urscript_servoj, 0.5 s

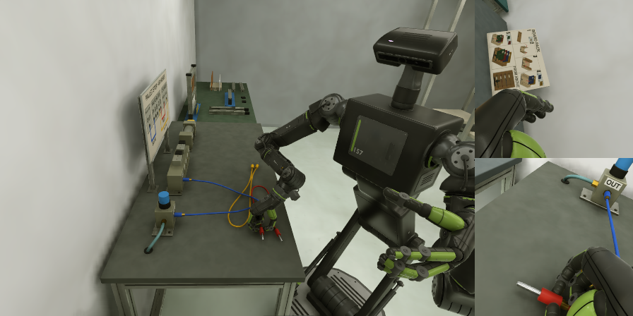R joints 34 41 -68 126 8 -90 106, 412 -124 848, 14 26 -96, 87 -49 -1, 2, tips 18 35 105, 19 58 107, 6 45 63, -10 43 56, -22 42 51. L joints 30 24 21 131 46 -77 103, 500 278 1260, 64 -76 13, -76 -60 25, 96, tips 15 12 123, 21 -106 124, 4 -106 125, -13 -107 122, -28 -104 102. Torso joints 453. Base. Camera 874 415 1540, -47 -73 -49, -85 52 4
servoj([0.5987, 0.7121, -1.1852, 2.1906, 0.1341, -1.5732, 1.8525]) # right
rq_move(250) # right
set_thumb([0.018, 0.035, 0.105]) # right
set_index([0.019, 0.058, 0.107]) # right
set_middle([0.006, 0.045, 0.063]) # right
set_ring([-0.010, 0.043, 0.056]) # right
set_little([-0.022, 0.042, 0.051]) # right
servoj([0.5152, 0.4187, 0.3643, 2.2843, 0.7997, -1.3516, 1.7998]) # left
rq_move(0) # left
set_thumb([0.015, 0.012, 0.123]) # left
set_index([0.021, -0.106, 0.124]) # left
set_middle([0.004, -0.106, 0.125]) # left
set_ring([-0.013, -0.107, 0.122]) # left
set_little([-0.028, -0.104, 0.102]) # left
set_torso([0.453])
set_base([0.000, 0.000, 0.0000])

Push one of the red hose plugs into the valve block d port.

servoj([0.6119, 0.6302, -1.0601, 2.2664, 0.3257, -1.9046, 2.0238]) # right
rq_move(255) # right
set_thumb([0.019, 0.046, 0.099]) # right
set_index([0.021, 0.046, 0.100]) # right
set_middle([0.006, 0.045, 0.062]) # right
set_ring([-0.010, 0.044, 0.055]) # right
set_little([-0.021, 0.042, 0.051]) # right
servoj([0.5135, 0.4181, 0.3651, 2.2856, 0.7998, -1.3510, 1.7992]) # left
set_base([0.000, 0.000, -0.0002])
